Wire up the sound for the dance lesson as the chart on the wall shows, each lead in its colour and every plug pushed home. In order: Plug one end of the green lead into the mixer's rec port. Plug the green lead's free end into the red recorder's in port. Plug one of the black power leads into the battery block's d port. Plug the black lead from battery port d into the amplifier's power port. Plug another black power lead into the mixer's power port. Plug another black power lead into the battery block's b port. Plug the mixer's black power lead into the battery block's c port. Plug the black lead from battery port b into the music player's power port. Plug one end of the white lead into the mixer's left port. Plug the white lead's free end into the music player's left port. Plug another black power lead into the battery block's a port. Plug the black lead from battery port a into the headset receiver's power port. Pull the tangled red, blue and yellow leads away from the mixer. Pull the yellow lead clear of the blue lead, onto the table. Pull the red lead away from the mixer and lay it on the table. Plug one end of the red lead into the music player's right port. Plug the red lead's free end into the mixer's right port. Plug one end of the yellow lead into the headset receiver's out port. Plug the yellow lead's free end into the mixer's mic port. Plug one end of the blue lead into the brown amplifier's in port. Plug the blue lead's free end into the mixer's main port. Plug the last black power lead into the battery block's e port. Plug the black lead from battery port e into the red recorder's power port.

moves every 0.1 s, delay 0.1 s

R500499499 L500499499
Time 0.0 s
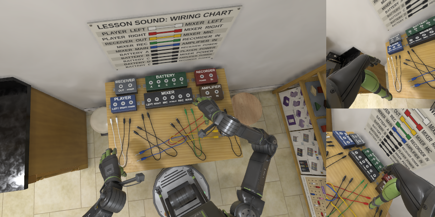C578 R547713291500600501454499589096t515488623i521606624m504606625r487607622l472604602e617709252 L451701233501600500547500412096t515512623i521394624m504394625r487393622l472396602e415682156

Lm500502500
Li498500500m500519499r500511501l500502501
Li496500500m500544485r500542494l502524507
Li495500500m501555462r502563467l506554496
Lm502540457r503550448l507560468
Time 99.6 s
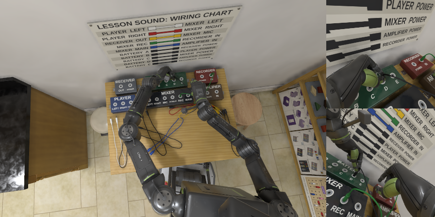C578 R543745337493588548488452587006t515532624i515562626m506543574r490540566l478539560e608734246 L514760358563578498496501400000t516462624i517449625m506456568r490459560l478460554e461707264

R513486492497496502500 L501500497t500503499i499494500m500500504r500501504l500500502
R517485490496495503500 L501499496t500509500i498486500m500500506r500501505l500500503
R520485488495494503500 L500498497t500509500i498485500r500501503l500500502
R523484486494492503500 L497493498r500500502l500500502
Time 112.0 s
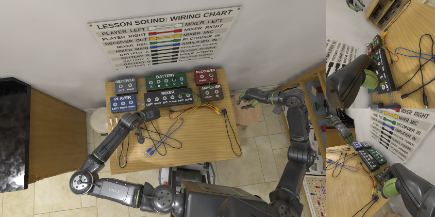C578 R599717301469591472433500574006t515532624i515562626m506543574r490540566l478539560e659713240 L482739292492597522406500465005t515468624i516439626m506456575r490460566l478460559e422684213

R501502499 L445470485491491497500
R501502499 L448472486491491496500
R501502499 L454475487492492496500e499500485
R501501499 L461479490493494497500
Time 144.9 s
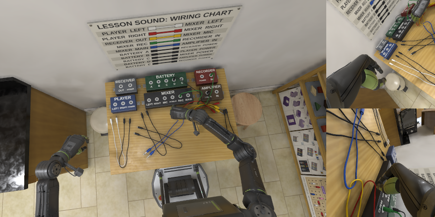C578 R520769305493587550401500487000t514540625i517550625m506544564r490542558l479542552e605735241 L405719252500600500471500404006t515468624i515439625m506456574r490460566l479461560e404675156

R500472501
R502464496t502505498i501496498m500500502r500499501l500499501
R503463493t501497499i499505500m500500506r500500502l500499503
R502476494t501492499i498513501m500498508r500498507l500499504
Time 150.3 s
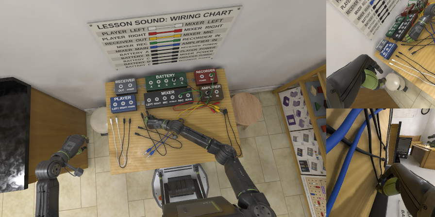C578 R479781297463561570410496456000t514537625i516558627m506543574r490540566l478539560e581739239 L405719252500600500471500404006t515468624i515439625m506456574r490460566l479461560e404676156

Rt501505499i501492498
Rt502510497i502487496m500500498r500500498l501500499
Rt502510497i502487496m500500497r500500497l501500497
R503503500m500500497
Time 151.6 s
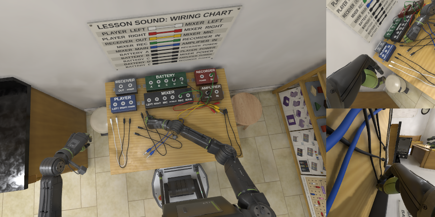C578 R479781297464562570410496456000t514541625i516556627m506544568r490541561l479540555e581739239 L409722256498600501464501407000t515464624i516443625m506456574r490460566l479461560e403679158

R502489499500501500500m500500499l500500499 L536516525503516505500t500499500i500502500m500501500r500500499l500500499
R502487499501501500500t502508497r499501499 L540518528504517505500t500495499i500505499m500500499r500500499l500500499
R502485498501501500500m500501498r499501498l500501498 L541520528505518505500t501491497i502509496m500500497r500500497l501499498
R503482498501501501500t501508497 L541521528506519505500t500500501i500501500m500500501r500500501l500500501
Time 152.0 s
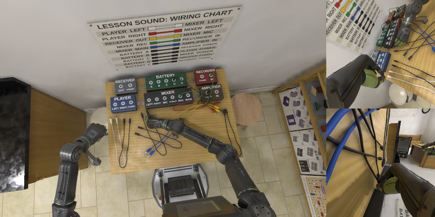C578 R480777298465561571410497457000t514540625i516555627m506544567r490541560l478540554e583739240 L424730268492599507442501418000t515460623i517448624m506456573r490460565l478461558e404696172

R505478497501502501500 L542522528506519505500t500503501i499496501
R508475496502504501500 L542522528505518504500
R511472495504506501500 L541524528506517503500
R514471493505507501500 L541525527506517503500
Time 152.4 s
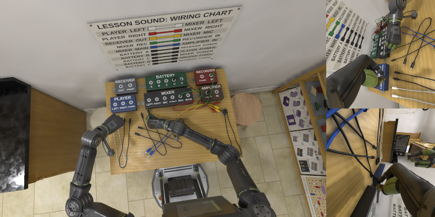C578 R482768297467559574408497461000t514540625i516555626m506545566r490542559l478541553e586740239 L442740281489598518422502438000t515462624i516445625m506457574r490460566l478461559e410709187

R518472491506509501500t501510497m500500499 L540527525506517503500
R521474491507512501500r500501499 L539527524506516502500
R523477491508513501500 L533526520505513502500
R523480490508513501500 L527525515505511501500
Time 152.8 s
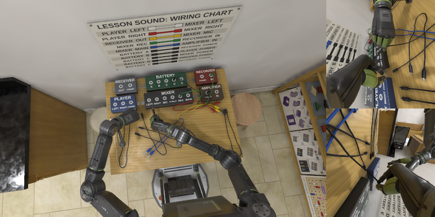C578 R490756293478551583403498475000t514540625i516555626m506545565r490542558l478541553e589746232 L458752293491595528409503459000t515462624i516444625m506457575r490460566l478461559e419719200

R521486490508511500500m500500501r500500501 L518521510504508501500
R518490491507510500500r500499501l501499501 L512518506502505500500
R514493493505509500500m500499502r500499502 L508515503501502500500
R511495495504507500500 L505512501501501500500
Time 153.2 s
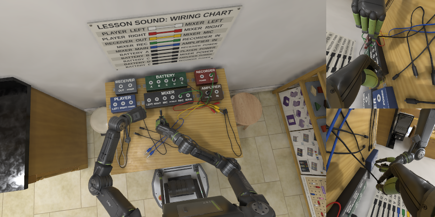C578 R499750290492542590400500491000t514540625i516555626m506544566r490542559l479540553e591753221 L465762298493594533405504469000t515462624i516444625m506457575r490460566l478461559e426724206

R507497497 L502505500
Rt502509498m500500499r500500499
Rl500501499
hold
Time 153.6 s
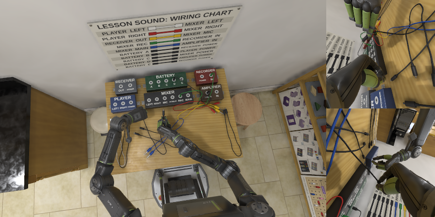C578 R501749289496540592400500495000t514540625i516555626m506544567r490541559l479540554e590755218 L466764298493594534405504470000t515462624i516444625m506457575r490460566l478461559e427726206

Rm500501499r500501499 L501499499
hold
hold
R501500499 L501499500
hold
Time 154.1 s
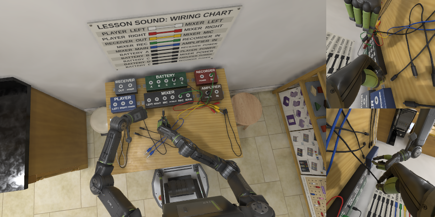C578 R501750289496540592400500495000t514541625i516555627m506545566r490542558l478541553e590755217 L466764298493594534405504470000t515462624i516444625m506457575r490460566l478461559e427726206

R501499499
hold
hold
L500504500500499500500
L500510501500498500500
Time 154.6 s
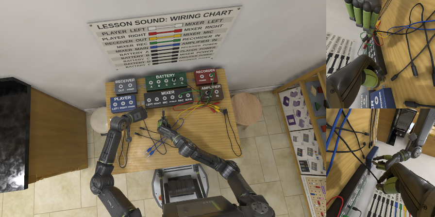C578 R501750289496540592400500495000t514541625i516555627m506545566r490542558l478541553e590755217 L466764299493594534405504469000t515462624i516444625m506457575r490460566l478461559e427726206

R501499499 L501515502500497500500
L501518502500497501500
L501519501500497501500
L501518501
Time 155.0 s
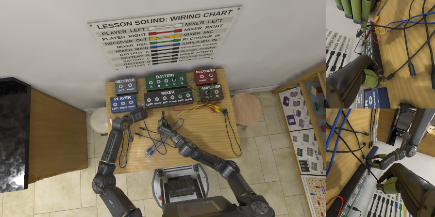C578 R501750289495540592400500495000t514541625i516555627m506545566r490542558l478541553e590755217 L465772300491594533406503465000t515462624i516444625m506457575r490460566l478461559e429728206

L500514500501499500500
L500509499
L501505499
L502504499
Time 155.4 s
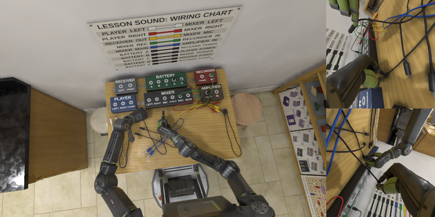C578 R501750289495540592400500495000t514541625i516555627m506545566r490542558l478541553e590755217 L465778300491594534407504464000t515462624i516444625m506457575r490460566l478461559e430731205

L502504499
L502504500499500500500
Lt501499501
L502503499
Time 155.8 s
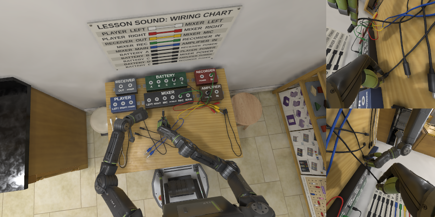C578 R501750289495540592400500495000t514541625i516555627m506545566r490542558l478541553e590755217 L465778300491594534407504464000t514463624i516444625m506457575r490460566l478461559e430731205

R501498501
R504495509501502500500 L501502499t502498500
R508492520501504500500 L501501500
R513492533500507500500
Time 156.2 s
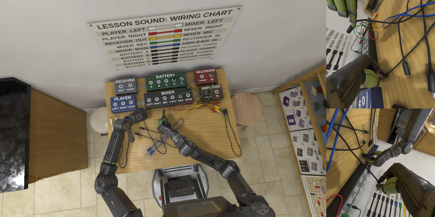C578 R502749292497539592400500497000t514541625i516555627m506545566r490542558l478541553e590755218 L465778300490594533407503464000t514462625i516444625m506457575r490460566l478461559e430731205

R516494543500509500500
R519496551501510500500 Lt502499499
R521498557501511500500t501509497e496483526
R520500555501511500500e495482525 Le498498501
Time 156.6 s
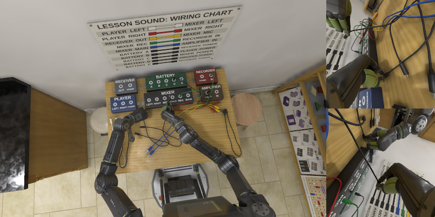C578 R510747312510538592401500511000t514541625i516555627m506545566r490542558l478541553e588751225 L465777300491594533407503464000t515462624i516444625m506457575r490460566l478461559e430731205

R519500548502510500500e492485519 L502501499
R515500537501508500500
R511499527500506500500m500499501r500499501l500500501 L502500498
R505495513496505501500m500499502 L502495498
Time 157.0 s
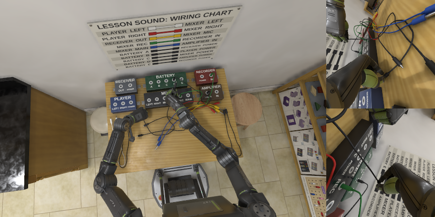C578 R518747332524537590403500525000t514541625i516555627m506545566r490542558l478541553e585744234 L465778300491594533407503464000t515462624i516444625m506457575r490460566l478461559e430730205

R502491503491506503500l501499501 L501489499t501505500i499494500
R500490498486508505500 L501484499t500506500
R499491498483510507500m500500499e487481516 L501482500
R499491498479512509500r500501499l500501499e489473522 L502478502500499498500t499503500
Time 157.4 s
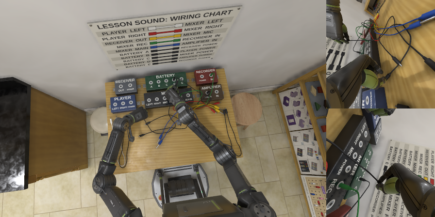C578 R518745334530552580407500536000t514541625i516555626m506544567r490541559l479540554e580740238 L465773300491594533407503464003t516467624i516440625m506457575r490460566l478461559e429729205

R500492499475514511500e491467525 L504475504500498497500
R500494499474515514500e493464525 L505473508500497495500
R501495499474516516500e497465521 L506472511499496493500
R501495499475516518500r500500501l500499501e500466519 L509470515499495491500
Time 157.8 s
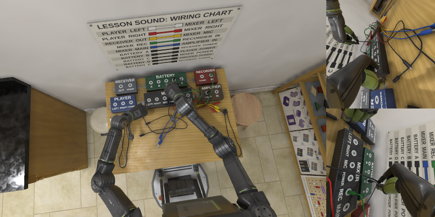C578 R518743333532582548417500555000t514540625i516555626m506544566r490542559l478541553e576727248 L467763303495594533408509461006t515468624i515439625m506457575r490460566l478461559e428726207

R502497499476516520500m500500501e500474513 L511472518499494489500
R504498500477516522500r500499501 L511476521500493487500
R504500499479516523500e501492504 L512479522501493486500
R503502498481516523500e507497503 L513483522501492486500
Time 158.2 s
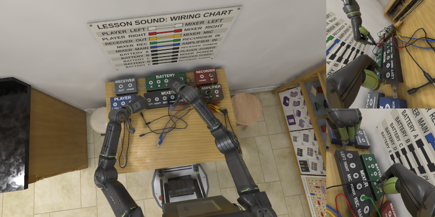C578 R517743331510599509433500574000t514540625i516555626m506544567r490542560l478540554e576716253 L471752312509594532416525452006t515468624i515439625m506456575r490460566l478461559e431724214

R505504498482516524500m500501499r500501499l501501499 L512485523502492486500
R505506497483516525500 L513489523503492485500
R505508497486515525500 L513492522504492485500
R504509497489513523500m500500499r500500499 L512496520503492487500
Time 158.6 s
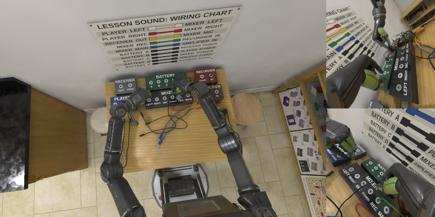C578 R517746330473595485453500588000t514540625i516555626m506545566r490542559l479541553e580719253 L477746323526589537429544444006t515468624i515439625m506456575r490460566l478461559e438725219

R504511497491511519500 L512499519503493488500
R503512497494509515500 L510502516504494490500
R502513497496507511500 L509505513504495491500
R502512497498504507500 L506507509503496494500
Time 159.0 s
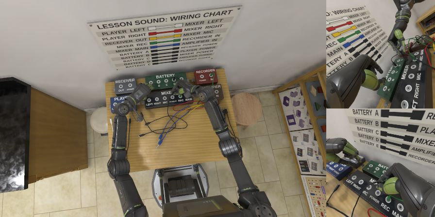C578 R517751329446582481467500594000t514540625i516555626m506544566r490542558l479541553e583728248 L482747331537582544444558440006t515468624i515439625m506456575r490460566l478461559e445728222

R501510498499502504500 L504509505502497496500
R501506499 L502506501
hold
L501498499
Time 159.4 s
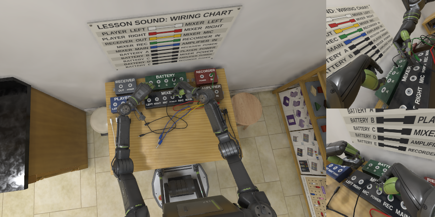C578 R517755329441579481470500595000t514540625i516555626m506544566r490542558l479541553e583732246 L483750334540579547449562440006t515468624i515439625m506456575r490460566l478461559e450731223

hold
L501498498
R501499498 L503499494500496500500
R501500498 L505499489500491501500
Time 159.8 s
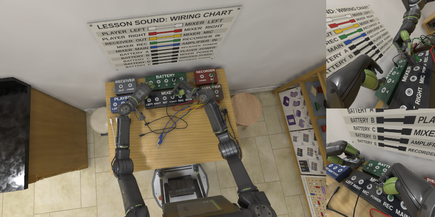C578 R517754329441579481470500595000t514540625i516555626m506544566r490542558l479541553e583732246 L483750334540579547450562440006t515468624i515439625m506456575r490460566l478461559e450731223

R502501497 L507499483500486501500
R502501497 L509498480500484500500
L512498479500485499500
R502500499 L512497481501485499500
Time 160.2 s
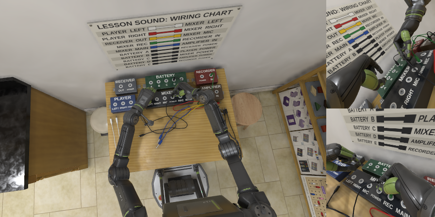C578 R517755328442579481470500595000t514540625i516555626m506544566r490542558l479541553e583733245 L486750327528579554462561430006t515468624i515439625m506456575r490460566l478461559e444737213

R502500499 L510497483501485500500
R502500498 L509498483500484500500
R502500498 L508499482500483500500
R502500498 L507499483500484500500e539522484
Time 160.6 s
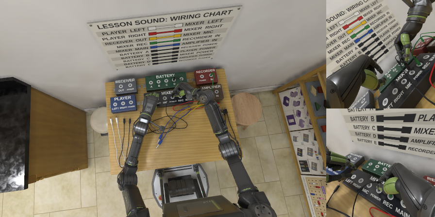C578 R518756328442579481470500595000t514540625i516555626m506544566r490542558l479541553e584733245 L490750320516578560479562424006t515468624i515439625m506456575r490460566l478461559e453748204

R501500498 L505499486499487500500e526512489
L503500492499492501500e513505495
R500500499 L501500497e505502499
hold
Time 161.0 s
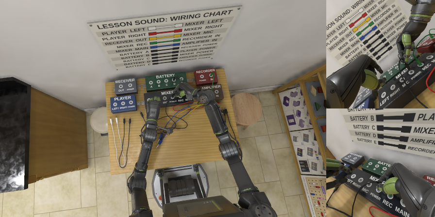C578 R518756328441579481470500595000t514540625i516555626m506544566r490542558l479541553e584733245 L492750315506579561491562422006t515468624i515439625m506456575r490460566l478461559e465755198

hold
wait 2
R500499498
R500500497
R500501498
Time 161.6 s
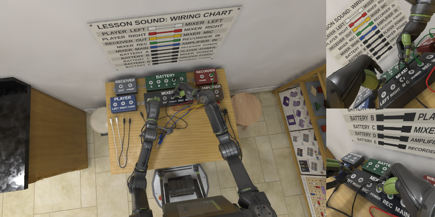C578 R518756327442579481470500595000t514540625i516555626m506544566r490542558l479541553e584733245 L491750315506579561491561422006t515468624i515439625m506456575r490460566l478461559e465755198

R500501499
R500501499
R500502498
R500503498
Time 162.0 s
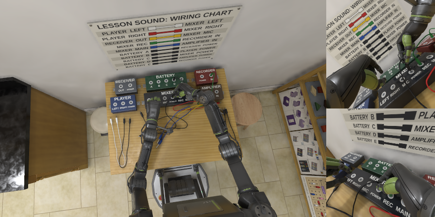C578 R518757327442579481470500595000t514540625i516555626m506544566r490542558l479541553e584734244 L491750315506579561491561421006t515468624i515439625m506456575r490460566l478461559e465755198

R499503499
hold
hold
hold
